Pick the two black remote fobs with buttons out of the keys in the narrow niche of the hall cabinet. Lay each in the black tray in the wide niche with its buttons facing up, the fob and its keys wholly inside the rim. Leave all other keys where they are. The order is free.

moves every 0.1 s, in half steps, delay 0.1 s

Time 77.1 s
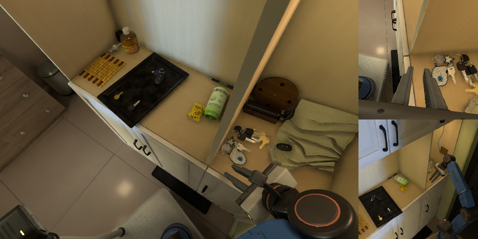C562 R536641276472585545574489567022

R573520566491480501500
R567526572493480500500
R557530568493482500500
R541532557494486499500
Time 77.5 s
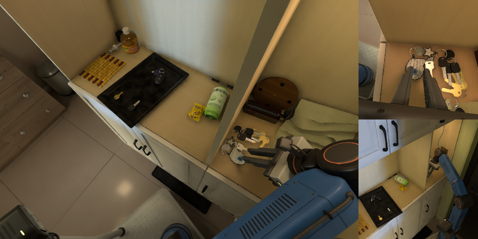C562 R552646290465587534563495578022

R525526541497490500500
R509510519
R501500504
hold
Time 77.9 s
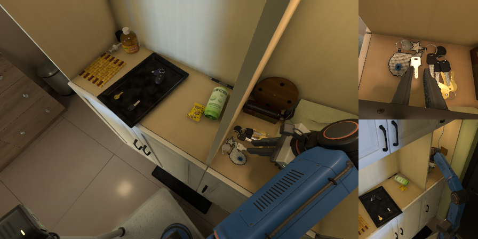C562 R558651297463588529558497582022

R497496500
R494504502497498500496
R488522504494490499500
R486534505494486499500
R488530504496488501500
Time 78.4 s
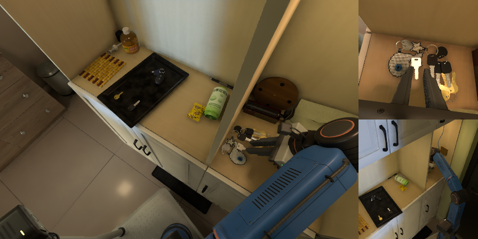C562 R557654298463589527555498583022

R491518501498492501500
R496506501
R497498500499498498500
R497496500499500498495
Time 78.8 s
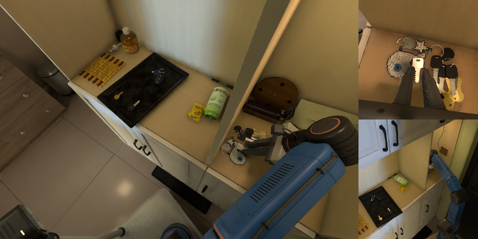C562 R555659299460589523550500587018

R497496500500500500500
R499496498500500500496
hold
R497496500500500500497
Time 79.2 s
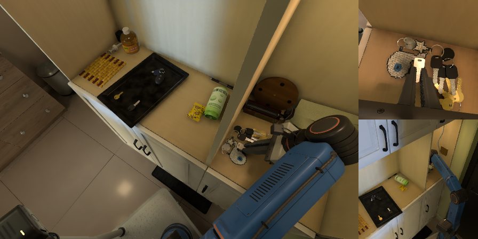C562 R555659298461589522549500587009

hold
hold
hold
R500488503501512502500
R499480506503526500500
